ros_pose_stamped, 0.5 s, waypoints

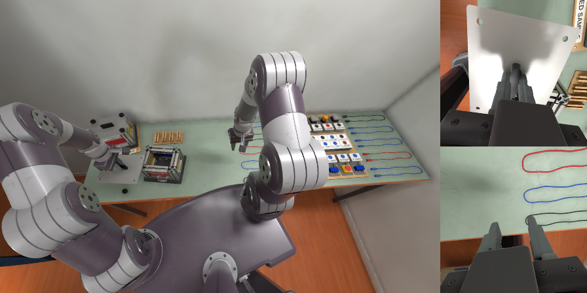R 328 -259 205, -1 1 -100, -25 -97 0, 44. L 446 270 193, 1 2 -100, 90 -43 0, 14. Base. Camera 4 -26 888, 45 -19 -87, -39 -92 0
right_pose: {position: {x: 0.3277, y: -0.2587, z: 0.2053}, orientation: {x: -0.992, y: 0.128, z: 0.003, w: 0.003}}
right_gripper: {position: 0.0440}
left_pose: {position: {x: 0.4458, y: 0.2696, z: 0.1931}, orientation: {x: -0.847, y: -0.532, z: -0.009, w: 0.004}}
left_gripper: {position: 0.0136}
base: {forward: 0.0000, left: 0.0000, turn_left: 0.000}

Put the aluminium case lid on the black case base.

right_pose: {position: {x: 0.3276, y: -0.2593, z: 0.2052}, orientation: {x: -0.992, y: 0.128, z: 0.002, w: 0.003}}
left_pose: {position: {x: 0.3971, y: 0.1206, z: 0.2051}, orientation: {x: -0.856, y: -0.517, z: -0.006, w: 0.004}}
left_gripper: {position: 0.0073}
base: {forward: 0.0000, left: -0.0001, turn_left: 0.000}
